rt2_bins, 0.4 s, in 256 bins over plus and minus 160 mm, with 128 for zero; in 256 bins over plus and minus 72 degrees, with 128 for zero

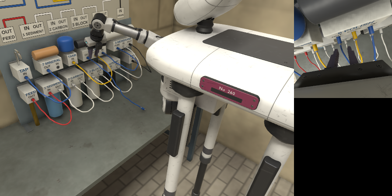R 850 -44 362, 41 -3 -91, -9 -100 -1, 28. Base. Camera -154 637 855, 54 -63 -55, -74 -67 3

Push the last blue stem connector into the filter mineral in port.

0 57 96 103 129 141 77 190 128 128 128
